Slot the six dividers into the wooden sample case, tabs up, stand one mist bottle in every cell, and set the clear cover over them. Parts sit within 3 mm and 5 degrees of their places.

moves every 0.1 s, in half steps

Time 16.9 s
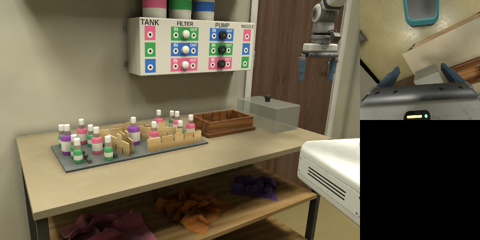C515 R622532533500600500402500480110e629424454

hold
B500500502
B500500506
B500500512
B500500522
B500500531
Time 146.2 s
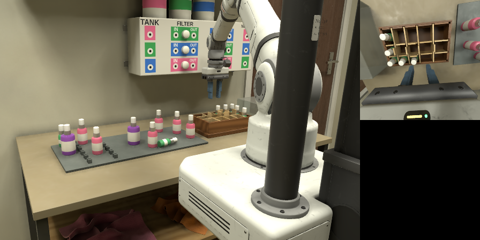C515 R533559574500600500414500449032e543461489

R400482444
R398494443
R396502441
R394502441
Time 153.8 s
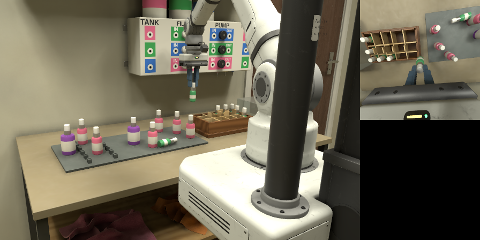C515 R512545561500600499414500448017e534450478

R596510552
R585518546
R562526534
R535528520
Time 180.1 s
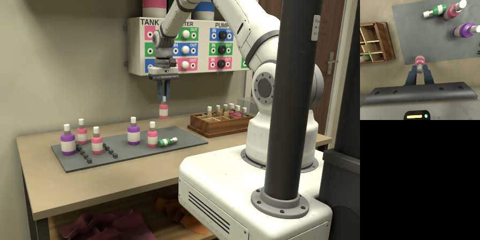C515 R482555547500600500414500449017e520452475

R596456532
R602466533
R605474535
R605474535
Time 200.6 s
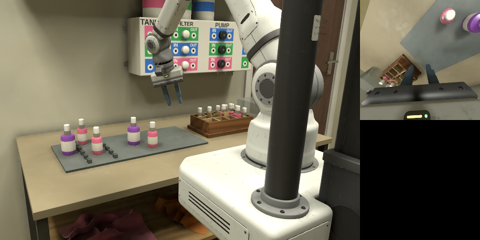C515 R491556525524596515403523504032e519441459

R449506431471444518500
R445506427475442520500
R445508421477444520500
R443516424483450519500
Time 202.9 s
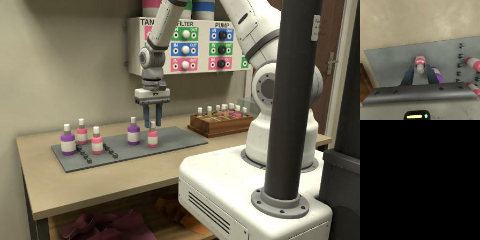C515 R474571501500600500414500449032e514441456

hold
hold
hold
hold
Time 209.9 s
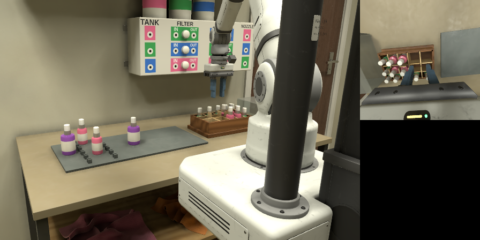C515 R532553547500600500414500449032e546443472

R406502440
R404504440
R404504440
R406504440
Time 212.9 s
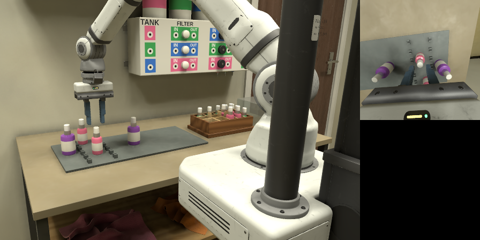C515 R430564482500600499414499449032e494448445

R502532496
R502538496
R500528500
R500516500
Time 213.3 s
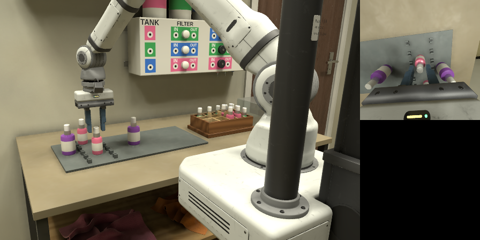C515 R430570482500600500414500449032e492451446

hold
hold
R500498500500498500468
hold
R500500500500500500500
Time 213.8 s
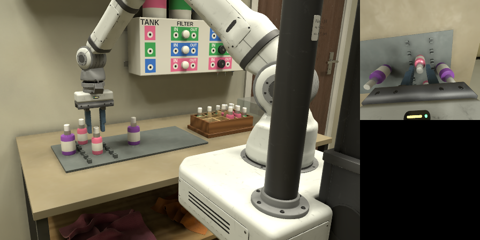C515 R430571482500600500415500448027e491451446

hold
hold
hold
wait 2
R500476500
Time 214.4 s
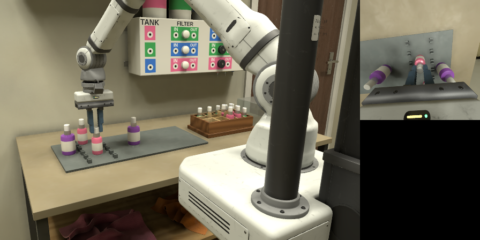C515 R430571482500600500414500448017e491451446

R500448500
R502418500
R508404503
R525408520
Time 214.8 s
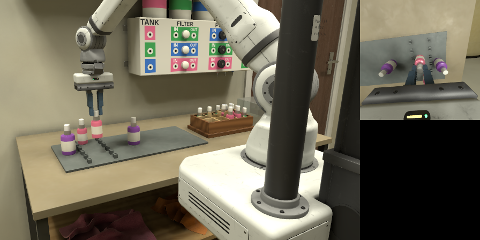C515 R431554483500600500414500448017e497445443

R549424537
R572448555
R586466564
R593480572
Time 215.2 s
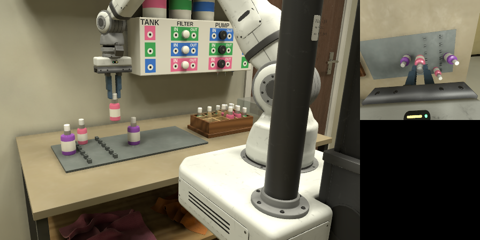C515 R446544494500600500414500448017e508438444

R595488572
R595492572
R595494572
R595492572
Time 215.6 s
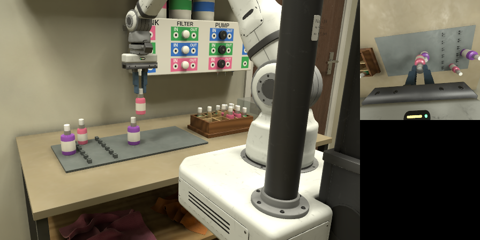C515 R465543509499600500414500448017e517436449

R595492572
R593492572
R593492572
R595494572
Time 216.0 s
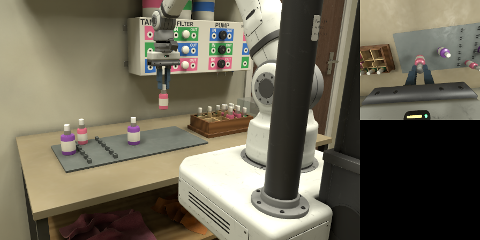C515 R482541522499600500414500448017e525435455

R595492572
R595492572
R593492572
R595492574
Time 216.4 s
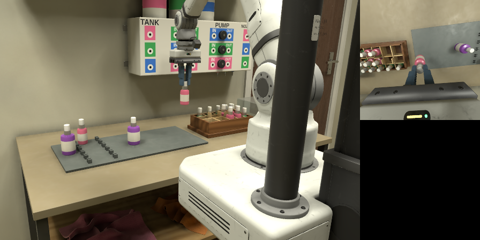C515 R503540539499600500414500448017e533437461

R595492572
R595494572
R593496572
R589506568
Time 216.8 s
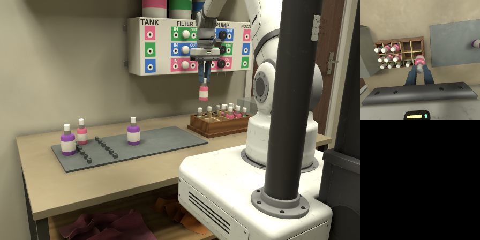C515 R522539554499600500414500448017e540441470

R580516561
R557524544
R534526526
R515516511
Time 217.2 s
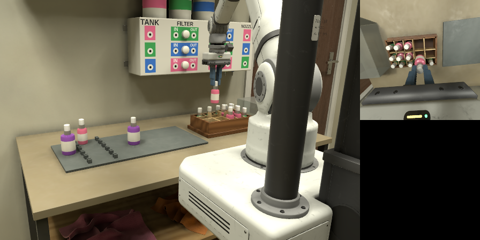C515 R533544562500600500414500448017e545447477

R504506502
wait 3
R500498500
hold
hold
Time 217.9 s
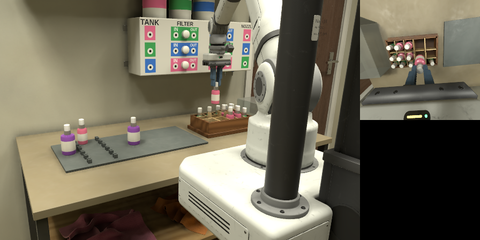C515 R533544562500600501414500448017e545447478

hold
R500518500
R500538500498500500500
R500546500
R500540500
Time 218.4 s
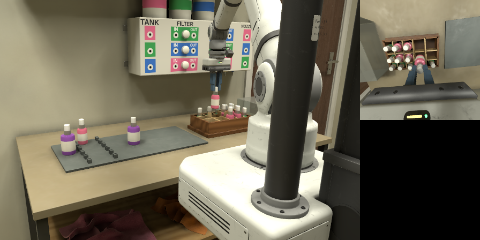C515 R533550562500600500414500448017e545450480

R500532498
R500528498
R500524500
R500524500
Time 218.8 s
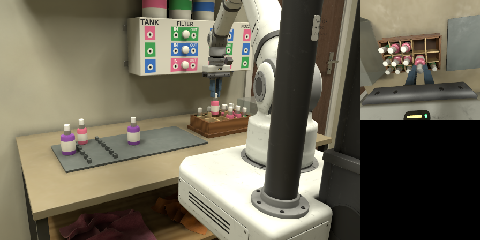C515 R533556562500600500414500448017e545452482

R500524500
R500526500
R500528500
R500528500
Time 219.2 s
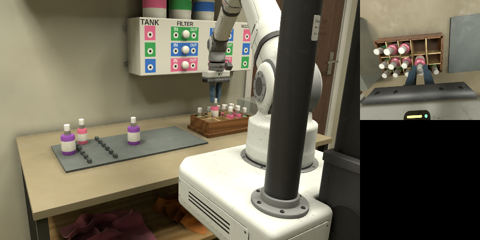C515 R533562562500600500414500448017e544454484

R500530500
R500528498
R500522498
R500516500
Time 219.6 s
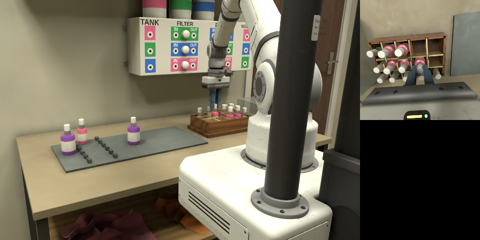C515 R533567562500600500414500448017e544457486

hold
R500504500
hold
hold
R500498500500500500510
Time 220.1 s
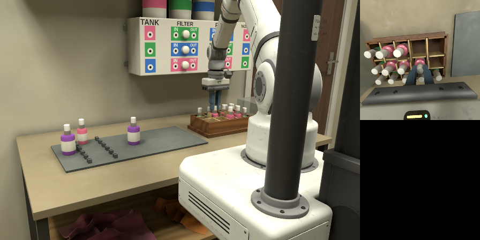C515 R533569562500600500414500448017e544457486

R500498500500500500508
hold
hold
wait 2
R502478500
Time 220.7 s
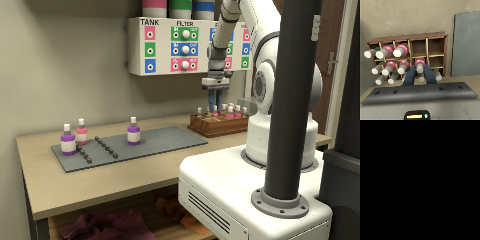C515 R533568562500600500414500448025e544457486

R498454498500500500507
R483434491
R463432482
R434446470
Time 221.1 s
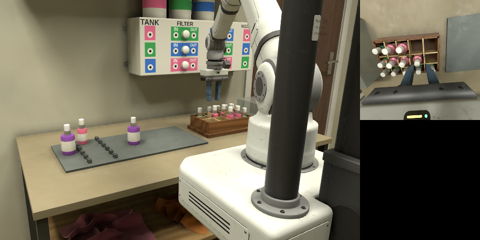C515 R531559561500600500414500448032e543452481

R413464460
R399484455
R395496453
R395504451
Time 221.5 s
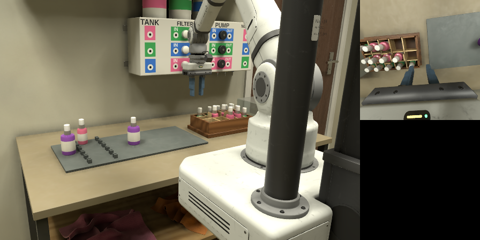C515 R510553552500600500414500448032e534447475

R395504451
R395504451500500500500
R395504453
R395504453
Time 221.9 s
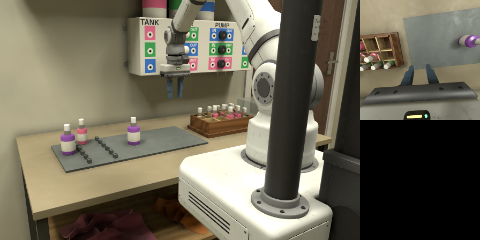C515 R489554542501600500414500449032e524447471

R395504453
R395504451
R395506451
R395506451
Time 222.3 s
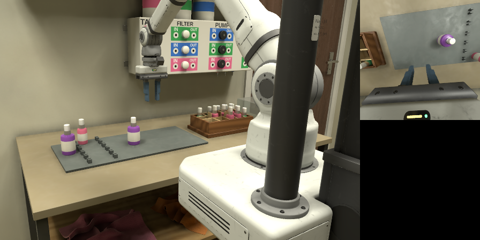C515 R467555532501600500414500449032e514449467

R395504453
R395504453
R395504451
R395504451
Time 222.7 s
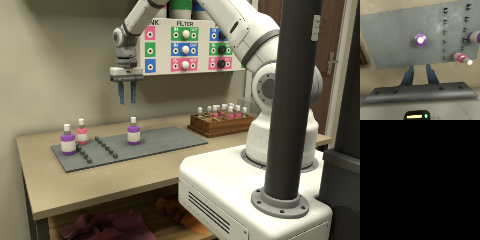C515 R446556522501600500414500448032e503453463

R395504451
R395508453
R395510453
R403518456
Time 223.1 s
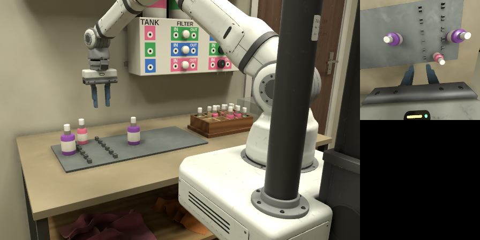C515 R424557512501600500414500448032e491461460

R413524460
R440530472
R465530484
R486518495
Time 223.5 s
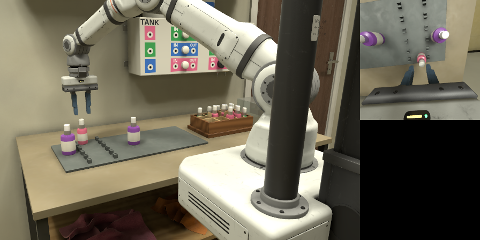C515 R411563505501600499414500448032e483469458

R496506498
hold
hold
hold
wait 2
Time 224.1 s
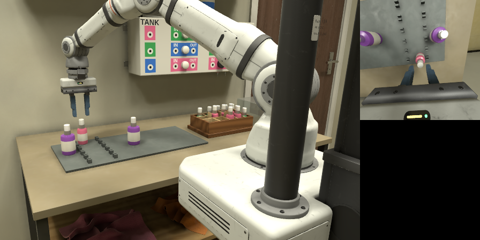C515 R410564505500600499414500448032e482470458

R500516498
R500532498502502500500
R500538498
R500528498
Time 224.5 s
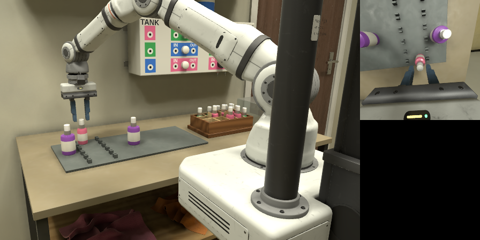C515 R410569505500600500414500449032e481472458

R500514498
hold
R500500500
R502500500500498500468
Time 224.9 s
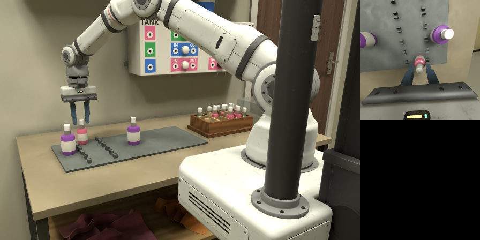C515 R410571505500600500414500449032e481473458

hold
R500498500500500500500
R500498500
hold
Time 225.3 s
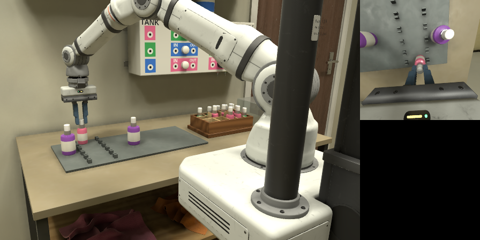C515 R410571505500600500414500449017e481473458

hold
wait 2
R500476500
R502452502
R516428507
